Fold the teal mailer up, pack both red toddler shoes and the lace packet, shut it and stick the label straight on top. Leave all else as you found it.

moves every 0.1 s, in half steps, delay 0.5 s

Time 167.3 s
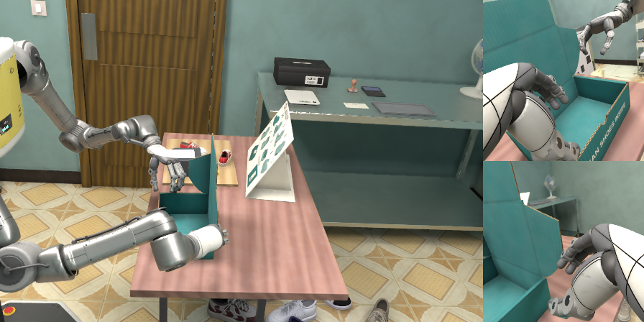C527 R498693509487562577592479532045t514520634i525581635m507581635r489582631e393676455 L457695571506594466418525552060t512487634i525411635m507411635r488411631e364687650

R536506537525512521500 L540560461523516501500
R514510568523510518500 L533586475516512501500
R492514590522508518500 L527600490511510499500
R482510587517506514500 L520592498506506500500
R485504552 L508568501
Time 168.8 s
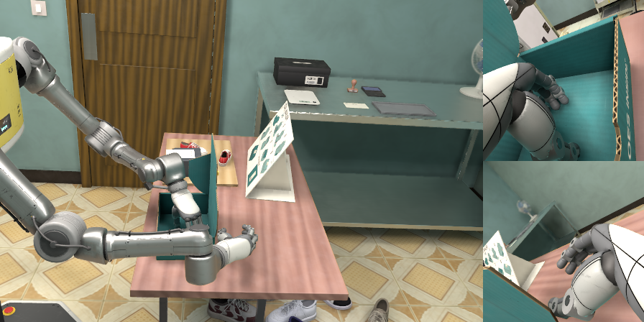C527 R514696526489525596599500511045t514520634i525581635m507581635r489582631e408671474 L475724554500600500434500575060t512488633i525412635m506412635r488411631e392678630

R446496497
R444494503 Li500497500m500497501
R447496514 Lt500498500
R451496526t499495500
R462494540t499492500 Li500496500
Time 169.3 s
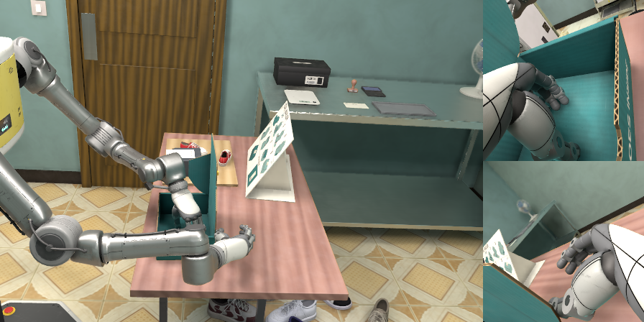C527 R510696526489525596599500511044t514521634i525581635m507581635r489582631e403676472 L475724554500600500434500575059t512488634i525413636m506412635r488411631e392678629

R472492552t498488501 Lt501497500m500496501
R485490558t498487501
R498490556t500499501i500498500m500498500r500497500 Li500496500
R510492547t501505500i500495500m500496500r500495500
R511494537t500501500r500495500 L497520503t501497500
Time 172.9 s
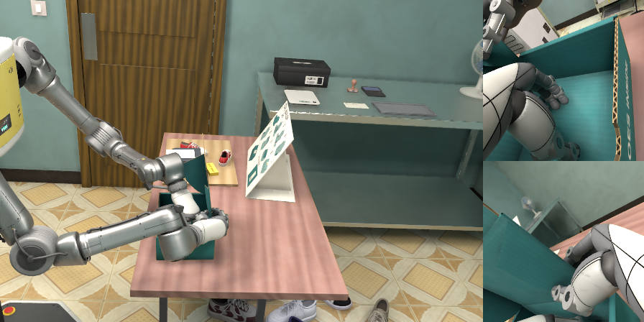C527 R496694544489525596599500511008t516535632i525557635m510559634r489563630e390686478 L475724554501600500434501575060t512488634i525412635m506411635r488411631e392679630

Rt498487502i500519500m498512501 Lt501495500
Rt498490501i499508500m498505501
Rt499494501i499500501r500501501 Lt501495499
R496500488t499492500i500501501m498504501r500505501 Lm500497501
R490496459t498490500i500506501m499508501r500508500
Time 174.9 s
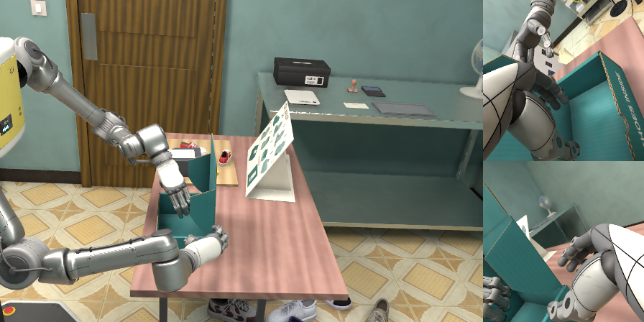C527 R491696518482538591594479528053t513516634i525585635m506585635r488586632e389682462 L468696560532593516456500590059t513486634i525411635m507412636r488411631e392672645

R480518491485480470500 L463496599501464503500
R479518493485480470500 L484496600501464503500
R479518493487480470500 L512498597501462504500
R481520494487478470500 L536500594502460507500
R482520492484480472500 L553502589502460507500
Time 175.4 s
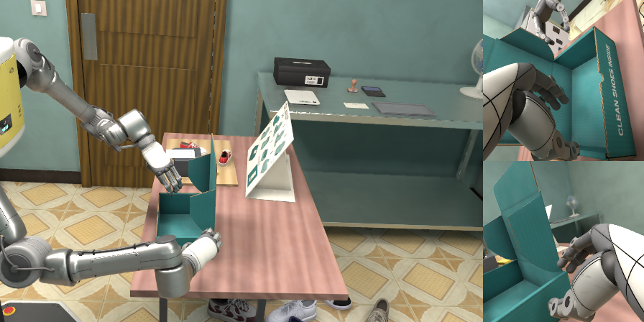C527 R486702515479555581579460547049t513519634i525583635m506584635r488585632e391680461 L454693584529593524435501576059t513486634i525411635m507412636r488411631e375676659

R480518491485480470500 L557502588502462507500
R478518491485480470500 L557500588502462507500
R477518493487480470500 L557498588502460507500
R477518493487480470500 L560498587503460505500
R481518500489482477500 L560500587503462505500
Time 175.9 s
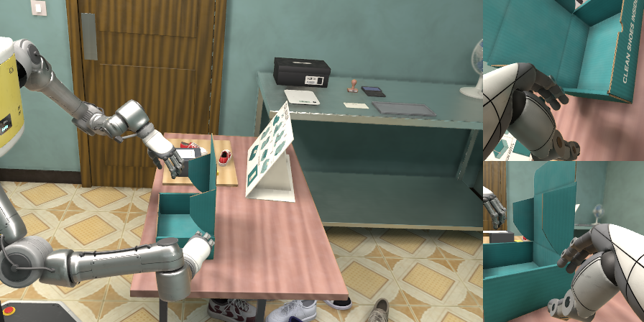C527 R481708513484571568553449567049t513518634i525583635m506584635r488585632e392679459 L457693611515593532413497548059t513486634i525411635m507412636r488411631e370674665

R488514517494490487500 L557500588503462505500
R494512532 L557500588503462505500
R494510538 L557500588503462505500
R494506530 L559500589503462505500
R495502515 L559502591503462505500
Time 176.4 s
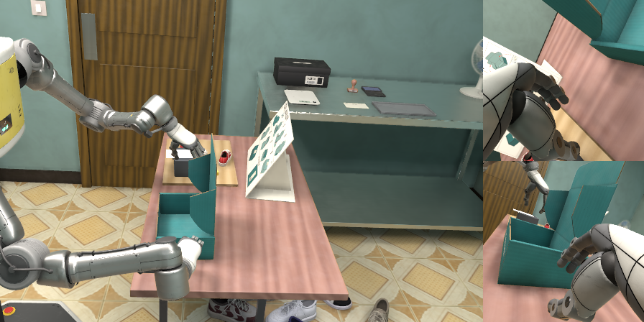C527 R477714510492582557529447580049t513518634i525583635m506584635r488585632e390679457 L471693632499593536402491520059t513486634i525411635m507412636r488411631e378670665

L553514583503464505500
L541540566501472503500
L528548543502482501500
L512532521502490501500
hold
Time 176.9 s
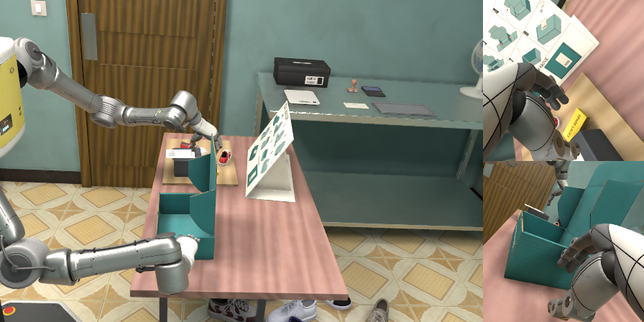C527 R476717517493583555525448581049t513518634i525583635m506584635r488585632e390681460 L485693655481592534402485486059t513486634i525411635m507412636r488411631e391663662

L496500499501500498500
L496498499
hold
hold
L499496497
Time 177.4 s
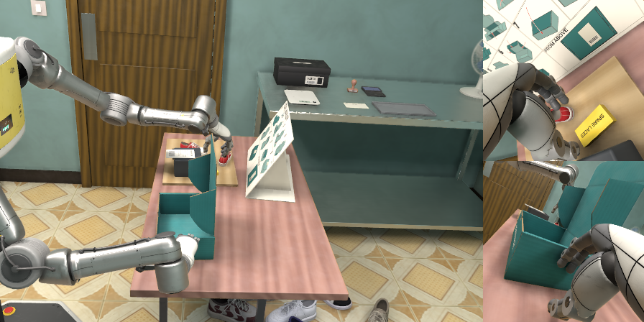C527 R476717518493583556525448581049t513518634i525583635m506584635r488585632e390681460 L493701667472591530407482468059t513486634i525411635m507412636r488411631e397660657

L499496497
hold
hold
L498522493500496500500
L499546489500494500500
R498498499 L499560489500494500500
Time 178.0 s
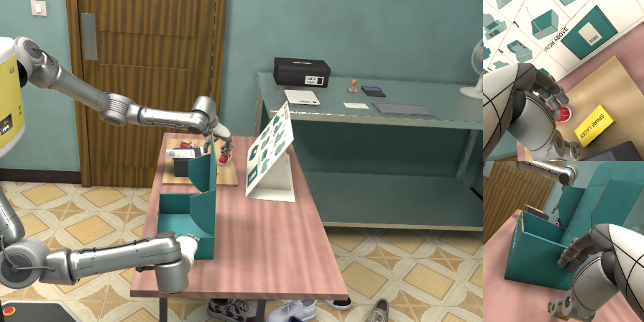C527 R476717517493583556525447581049t513518634i525583635m506584635r488585632e390681460 L493701667473591530407482468059t513486634i525411635m507412636r488411631e397660658

L497558495
L496558499
L496554501e502508488
L496536501
hold
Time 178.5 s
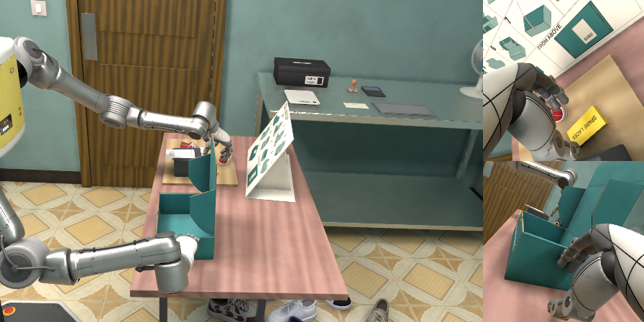C527 R476717517493583556525447581049t513518634i525583635m506584635r488585632e390681460 L493710665471591529408482465059t513486634i525411635m507412636r488411631e397662654

L498500499
Lt500498500i500502500m500502500r501502500
Lt501495500i500505500m500506500r501505500
Lt501492500i500509500m500509500r500508500
Lt502490501i500511500m500510500r500510500
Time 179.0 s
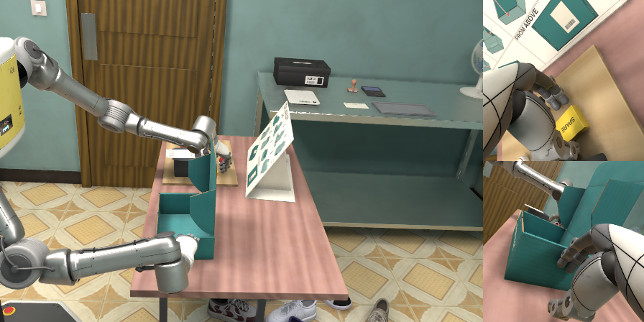C527 R476717517493583556525447581049t513518634i525583635m506584635r488585632e390681460 L493719665472591529408483465059t513486634i525412635m507412636r488411631e396665652

Lt502490501i500512500m500510500r500511500
Lt501491500i500505500m500506500r500506500
Lt501497500i500505500m500505500r500504500
Lt500499499i500502499m500501499r500504500
Lt500495499i500504499m500502499r500507500
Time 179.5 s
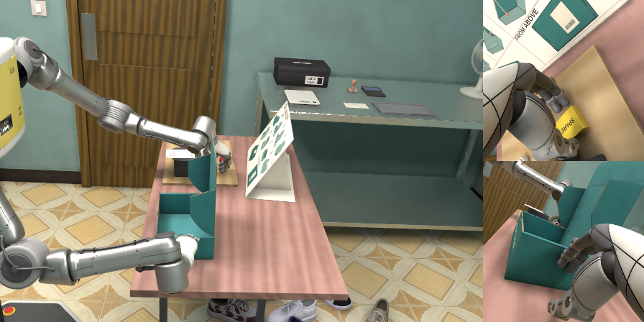C527 R476717517493583556525447581049t513518634i525583635m506584635r488585632e390681460 L493720665472591529408483465039t514477634i524422635m507422636r489421631e396665652

Lt500493498i500503499
L498496499t500495499
L498486499t500496499m500501500
L498470499t500495499i500503500m500502500r500501500
L498444499t500496499i500503500r500496500
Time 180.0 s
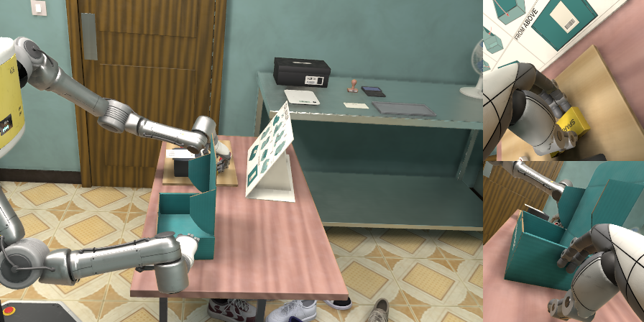C527 R476717517493583556525447581049t513518634i525583635m506584635r488585632e390681460 L493720665472591529408482465027t515471634i525428635m507428635r489430631e396665652

L496424501t500496499i500503499m500502499
L497410501t499504501i500498500m500499500
L498414499i500497501
L498444499
L498478499
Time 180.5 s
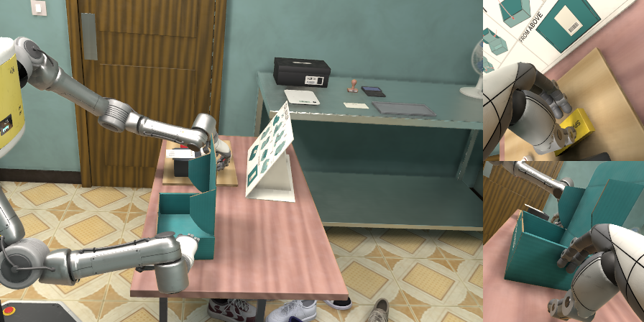C527 R476717517493583556525447581049t513518634i525583635m506584635r488585632e390681460 L493714665472591529408483465020t516466633i525431635m507430635r489432631e396664654

hold
hold
hold
hold
L496498501
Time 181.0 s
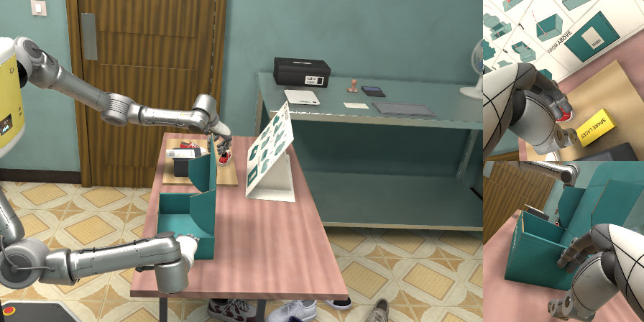C527 R476717517493583556525447581049t513518634i525583635m506584635r488585632e390681460 L493698665472591529408483465025t515469634i525429635m507429635r489428631e398660657

hold
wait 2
L503500505497504489500t499504500i500496500m500496500r500496500
L509504511495506477500t499508500i500493500m500492500r500493500
L509506518494508473500t498510500i500490500m500490500r500490500
L509504518496508473500t500501500i500499500m500499500r500499500
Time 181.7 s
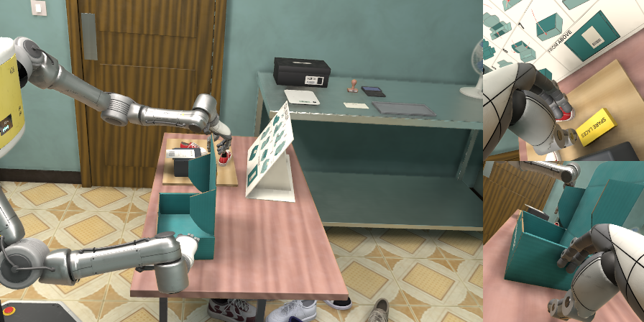C527 R476717517493583556525447581049t513518634i525583635m506584635r488585632e390681460 L493698665472591529408482465025t515469634i525429635m507429635r489428631e398660657

L505500510497504482500t500501500i500499500m500499500r500499500
L501500503t499503500i500497500m500497500r500497500
Lt499508500i500492500m500492500r500492500
R498498499 Lt498510500i500490500m500490500r500490500
Lt498511500i500489500m500489500r500489500
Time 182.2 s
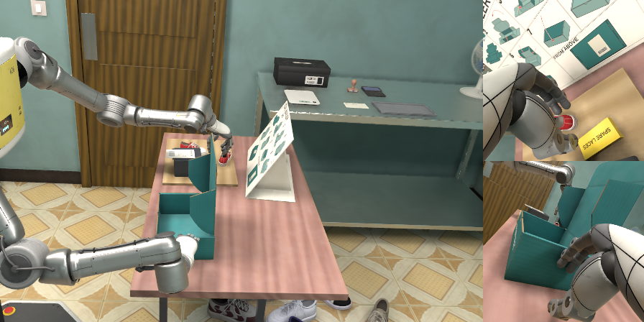C527 R475717517493583556525447581049t513518634i525583635m506584635r488585632e390681460 L496700668489596527405497470041t514478634i525420635m507420635r489420631e391663661

Lt498511500i500489500m500489500r500489500
Lt498511500i500489500m500489500r500489500
Lt498511500i500490500m500490500r500489500
Lt498511500i500490500m500490500r500489500
Lt499508500i500493500m500492500
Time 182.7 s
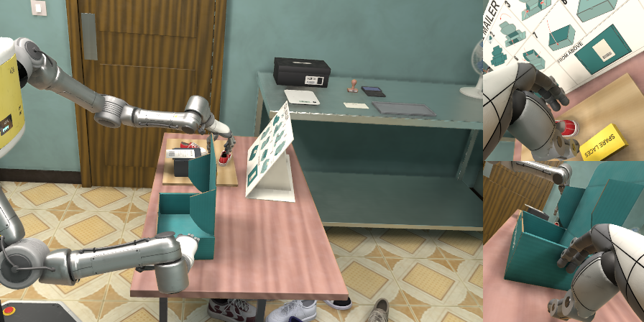C527 R476717517493583556525447581049t513518634i525583635m506584635r488585632e390681460 L497700668492596526404500471060t512487634i525411636m507411635r489410631e390664661

hold
L498500499i500499500
L498518499
L498538499
L498550499e497510491
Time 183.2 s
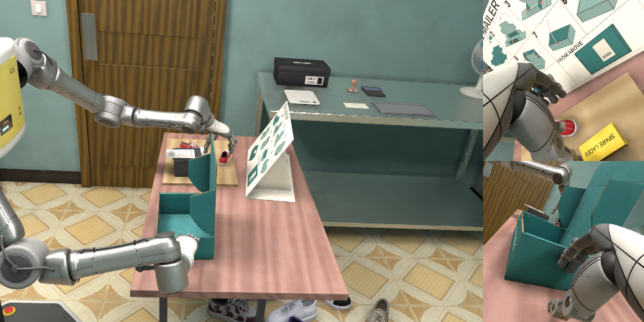C527 R476717517493583556525447581049t513518634i525583635m506584635r488585632e390681460 L497700668491596526404500471096t509505634i525393636m507393635r489392631e390664661

L497550501e497508491
L497548501
L496548499
L497548497
L498546499
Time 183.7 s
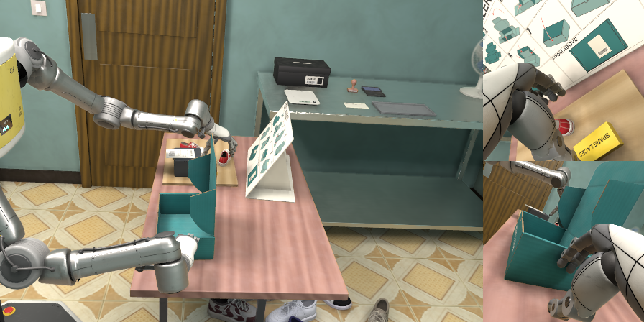C527 R476717517493583556525447581049t513518634i525583635m506584635r488585632e390681460 L497708668491596526404499471097t509505634i525393636m507392635r489392631e389666660

L498528499
L496510499
hold
Li500501500m500502500r500502500
Lt501496500i500505500m500506500r500505500
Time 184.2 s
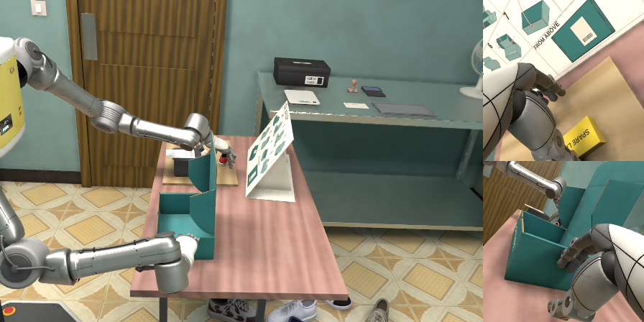C527 R475717517493583556525447581049t513518634i525583635m506584635r488585632e390681460 L497720669491596526404499471097t509505634i525393636m507392635r489392631e389669657

Lt501493500i500508500m500509500r500508500
Lt502490500i500509500m500510500r500510500
Lt502490500i500510500m500510500r500511500
L498498499t502490500i500511500m500511500r500511500
Lt502490500i500511500m500511500r500511500
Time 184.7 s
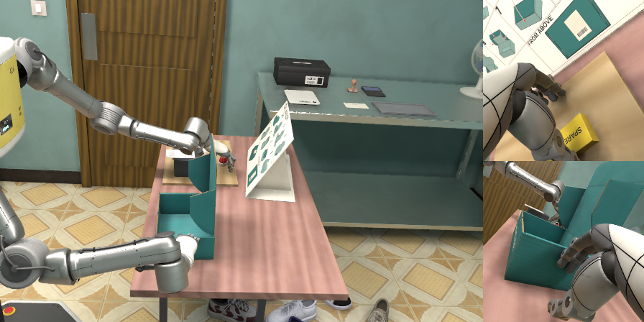C527 R475717517493583556525447581049t513518634i525583635m506584635r488585632e390681460 L497721668491596526404500471094t510504634i525395636m507395635r489394631e388669656

Lt502490500i500511500m500511500r500510500
Lt502490500i500511500m500511500r500510500
Lt502491500i500512500m500511500r500511500
Lt502491500i500512500m500510500r500510500
Lt502490500i500508500m500505500r500505500
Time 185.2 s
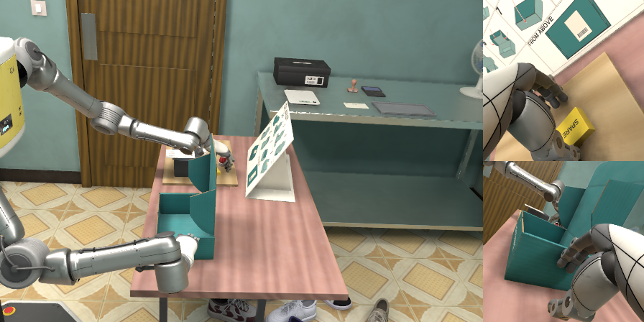C527 R475717517493583556525447581049t513518634i525583635m506584635r488585632e390681460 L497721668492596526404500471062t512489634i525409636m507412635r489411631e388669656

Lt500501500i500503499m500501500r500504500
Lt500497499i500505499m500501499
Lt500492498i500507498m500503499
Lt501487497i500508498m500503499
Lt501488498
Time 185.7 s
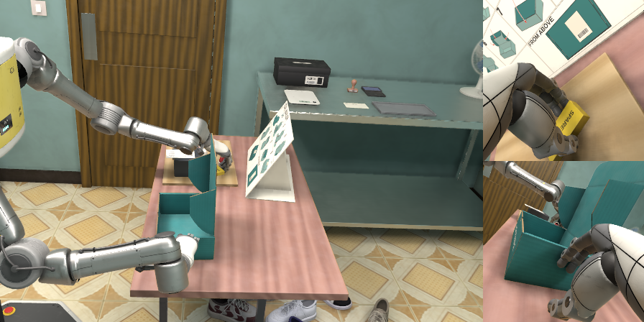C527 R475717517493583556525447581049t513518634i525583635m506584635r488585632e390681460 L497721668492596526404500471038t514477635i525421636m507426636r489427631e388669656

Lt501487498i499509499m500505499r500502500
Lt501488498
Lt501488498
Lt501488497
L498498499t501488497
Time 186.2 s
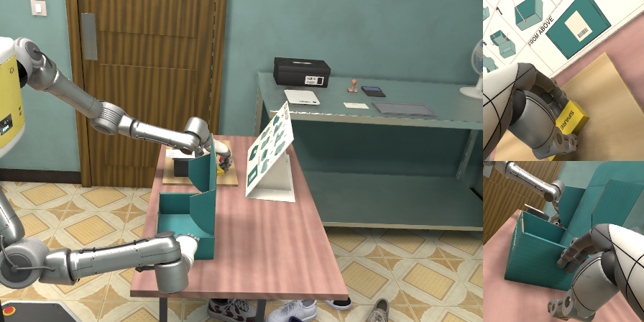C527 R475717517493583556525447581049t513518634i525583635m506584635r488585632e390681460 L497721668492596526404500471036t514476634i525422635m507426635r489429631e388669656

L498488499t501488497
L498472499t500488498
L497444501t500492499i500506499m499504499
L497422501t500492499
L497410501t500490499
L498414499t501488498i499507499
L499444497t501487497i499507498
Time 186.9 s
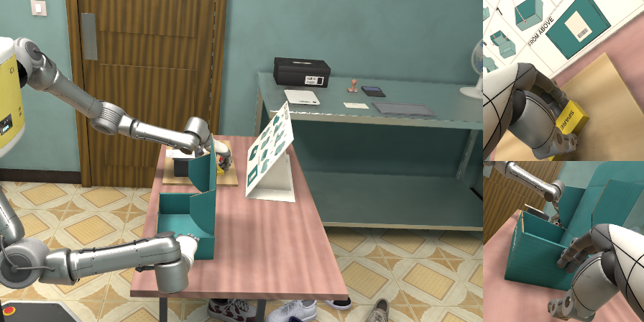C527 R476717517493583556525447581049t513518634i525583635m506584635r488585632e390681460 L497720668492596526404500471036t514476634i525423636m507427635r489431631e388669657

L498476499500500500500t501487497i499508498
Lt501488498
Lt500491499i499506499m500503499
L498494499500502500500t500491499e504492506
L494476494502516501500t500491498
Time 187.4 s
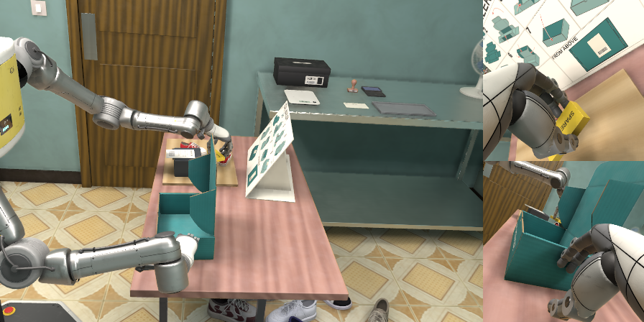C527 R475717517493583556525447581049t513518634i525583635m506584635r488585632e390681460 L497700668492596526404500471036t514477634i525423636m506427635r489431631e390664661

L487458483503530499500t500491498
L468462458503536499500t500490498i500506499
L449476431503536499500t500489498i500507499
L438490414504536499500t500487498m500504499
L433494409504534499500t500487497i499508498
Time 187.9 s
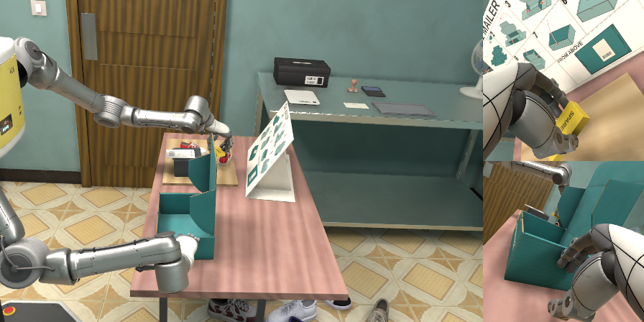C527 R476717518493583556525447581049t513518634i525583635m506584635r488585632e390681460 L497698668493596527403500475036t514477634i524423636m506427635r489431631e389663663

L434498407502532501500t501486497i499509498m500505498r500501500
L433498404502532501500t501486497m500506498
L432498406502532501500t501486497r500501500
L432500406502532501500t500486497
L432500406502532501500t500486497e481508500
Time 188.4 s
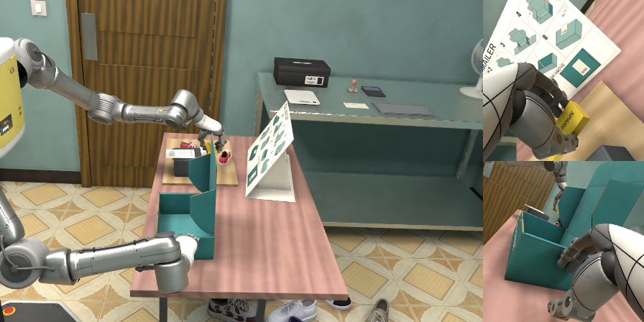C527 R475717517493583556525447581049t513518634i525583635m506584635r488585632e390681460 L487693654503595531400502503036t514477634i525423636m506427635r489431631e378666669

L434498405502532501500t500486497
L434498407504532501500t500486497
L432500406502532501500t500486497
L434498405502534501500t500486497
L439498402502534501500t500486497
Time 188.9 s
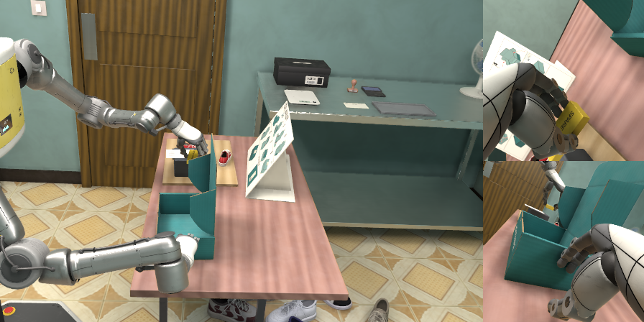C527 R475717517493583556525447581049t513518634i525583635m506584635r488585632e390681460 L470693630512594532405502531035t514477634i525423636m507427635r489432631e370671670

L458498398502534501500t500486497
L481500393502532501500t500486497
L506502392500532500500t500486497
L522502394499532502500t500486497
L531500394497530501500t500486497
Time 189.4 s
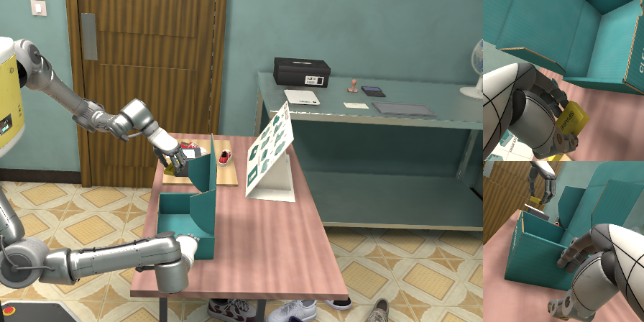C527 R475717517493583556525447581049t513518634i525583635m506584635r488585632e390681461 L454692606522593530418501557035t514477634i525423636m507427635r489432631e368674667

L533500393498530499500t500486497
L532500395498530499500t500486497
L534502395498530499500t500486497
L546510406498528499500t500486497
L558524420498522499500t500486497
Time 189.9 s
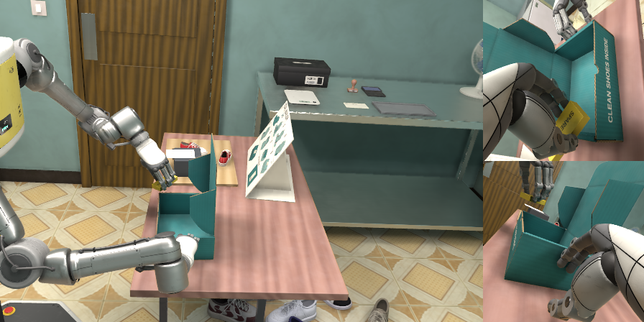C527 R476717517493583556525447581049t513518634i525583635m506584635r488585632e390681461 L454693576529593523440499580035t514477634i525423636m507427635r489432631e382675654

L569544449498514499500t500486497
L571566475t500486497
L552588494t500486497
L527596502t500486497
L507578504t500486497
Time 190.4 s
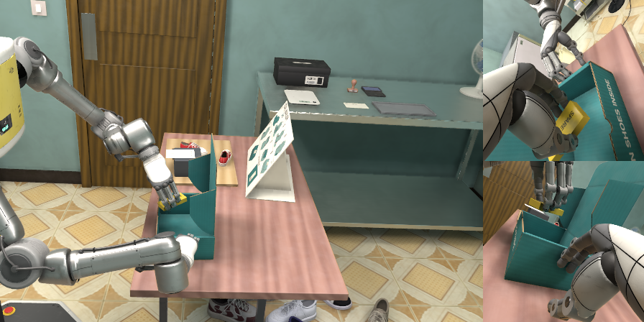C527 R476717517493583556525447581049t513518634i525583635m506584635r488585632e390681461 L466696551534593516460499592035t514477634i525423636m507427635r489432631e397671639

L499554504t500486497
L499538502t500486497
L499534502t500491498i499506499m500504499
L497520501t500497500i500502500m500501500
Lt500501500i500499500m500499500
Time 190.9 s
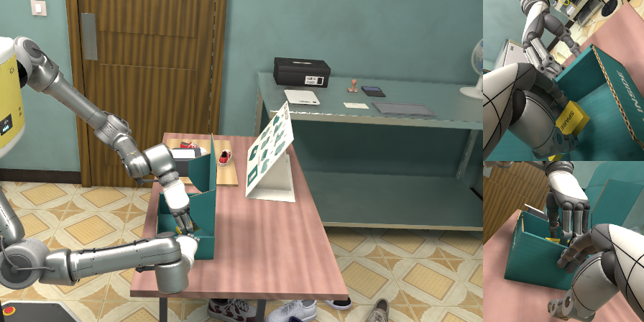C527 R476717517493583556525447581049t513518634i525583635m506584635r488585632e390681460 L477715547534593515463499593035t514476634i525423636m507427635r489432631e398673631

Lr500499500
Li500499500m500499500r500498500
Lt500500499i500499500m500499500r500498500
Lt500502500i500497500m500497500r500496500
Lt499504500i500495500m500496500r500496500
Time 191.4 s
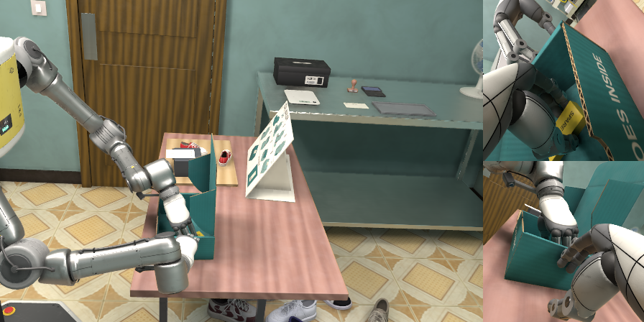C527 R476717517493583556525447581049t513518634i525583635m506584635r488585632e390681460 L477723547535593514463500593038t514478634i525423636m507427636r489432631e395676630

hold
Lt500501500i500498500
Lt500499500
hold
Li500501500
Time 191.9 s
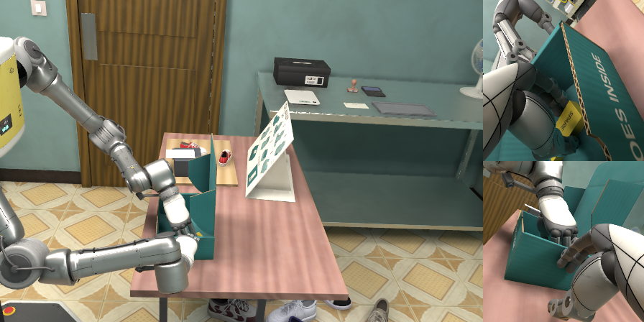C527 R476717517493583556525447581049t513518634i525583635m506584635r488585632e390681461 L477723547535593514463500593044t513480634i525419636m507423636r489428631e395676630

hold
hold
Lm500497500r500497500
Lt500499500r500494500
L499498504r500492500
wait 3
L490454499
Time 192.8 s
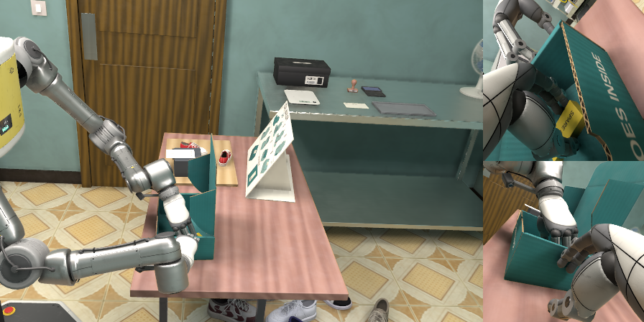C527 R476717517493583556525447581049t513518634i525583635m506584635r488585632e390681461 L477723547535593514463500593046t513481634i525418636m507419636r489423631e395676630

L481408500
L472384501
L465390510500496500500t500501500i500499500m500499500r500499500
L457410534500488500500t499505500i500496500m500495500r500495500
L451434566500482500500t499508500i500492500m500492500r500492500
L447462590500476500500
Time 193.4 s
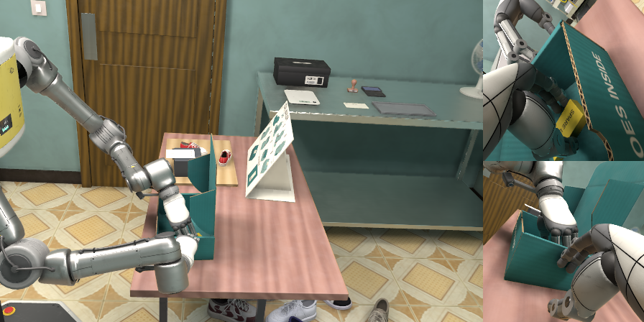C527 R476717517493583556525447581049t513518634i525583635m506584635r488585632e390681461 L476718547535593514463500593046t514480634i525418636m507419636r489418631e397674632

L448482601499472502500
L449492605501470503500
L451494606502470501500
L449494605502472501500
L452492606502472501500
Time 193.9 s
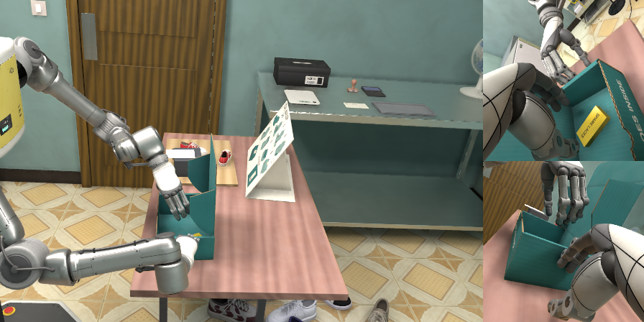C527 R476717517493583556525447581049t513518634i525583635m506584635r488585632e390681461 L465695558534593517453501588060t512487634i525411636m507411636r489411631e393673643

L464494610502472501500
L482496612502472501500
L510498611502476501500
L535498606502480501500
L548500604502484501500
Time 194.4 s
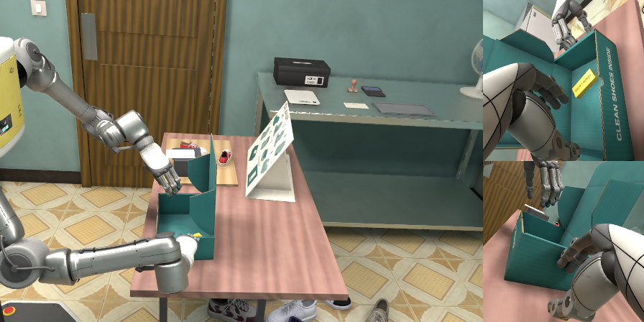C527 R475717517493583556525447581049t513518634i525583635m506584635r488585632e390681461 L452693585528593525432501574062t512488634i525410636m507410636r489410631e376676659

L553498602500484500500
L555498600500484500500
L555498600501484498500
L554498600501486498500
L554498600503486499500
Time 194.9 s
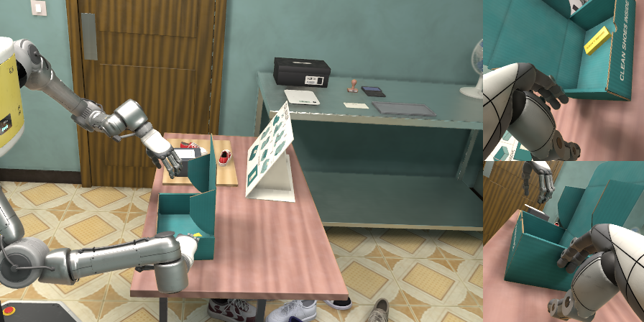C527 R476717517493583556525447581049t513518634i525583635m506584635r488585632e390681461 L456693613522593530419500559062t512488634i525410636m507410636r489410631e366670672

L554498600503484499500
L556498598501484498500
L556498598501484498500
L555498600501484498500
L554498600501486498500
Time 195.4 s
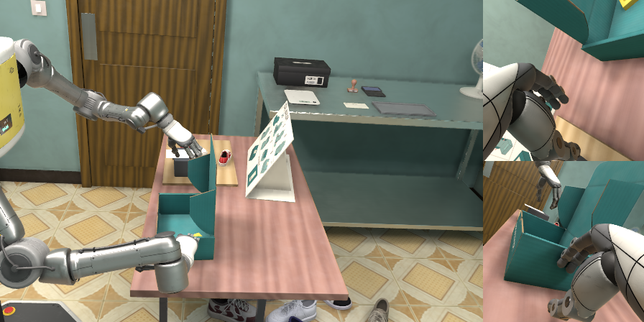C527 R475717518493583556525447581049t513518634i525583635m506584635r488585632e390681461 L471693639517593532412500548062t512488634i525410636m507410636r489410631e366663679

L554498598501486498500
L554498598503484499500
L556498598503484499500
L556500598503486499500
L554506593501486498500
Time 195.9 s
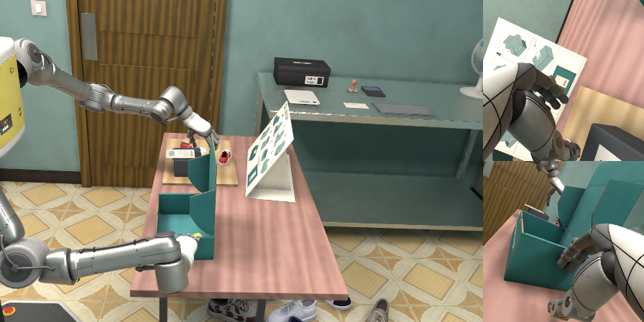C527 R476717518493583556525448581049t513518634i525583635m506584635r488585632e390681461 L484693663513593534407500536062t512488634i525410636m507410636r489410631e372657681

L541534573501488498500
L528558549503492499500
L513548523
L503518505
hold
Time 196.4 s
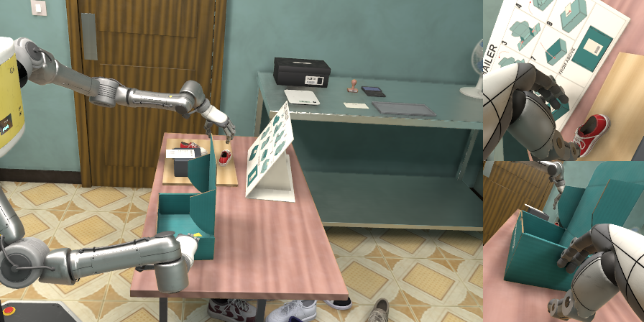C527 R476717518493583555525448581049t513518634i525583635m506584635r488585632e390681460 L500694692508593536402500522062t512488634i525410636m507410636r489410631e384650678

hold
hold
hold
L499498496
L500498494
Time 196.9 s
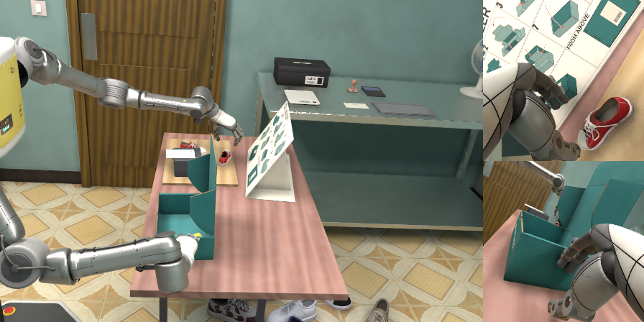C527 R476717518493583556525448581049t513518634i525583635m506584635r488585632e389681460 L504702699507593537402500519062t512488634i525410636m507410636r489410631e389651674

hold
hold
hold
L496520501500492500500
L494544500500486500500
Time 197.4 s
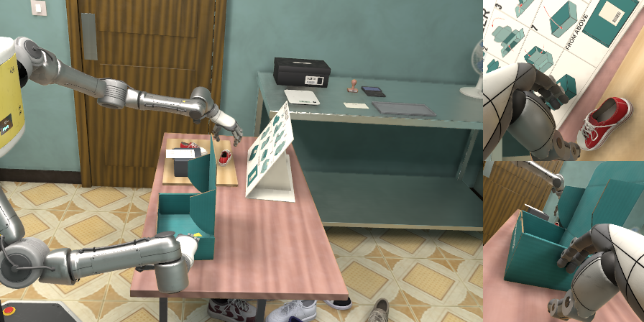C527 R476717518493583556525448581049t513518634i525583635m506584635r488585632e390681460 L504703698507593537402500519062t512488634i525410636m507410636r489410631e389651674

L494560498500488500500
L497558497
L496558499
L496552499
L497532497
